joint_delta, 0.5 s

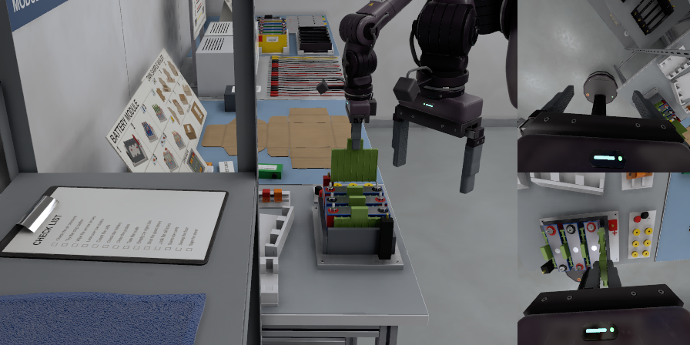R joints 69 132 -103 127 -59 -5 -58, 138 -496 227, 0 1 -100, -65 -76 0, 12. L joints 121 5 -112 78 -78 34 161, 512 -5 438, 0 0 -100, 0 -100 0, 110. Torso joints 917. Base. Camera 1227 492 829, -56 -71 -42, -78 62 -2

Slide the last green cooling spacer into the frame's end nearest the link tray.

R500486488493513487499495 L500500500499500500500500 B500500500
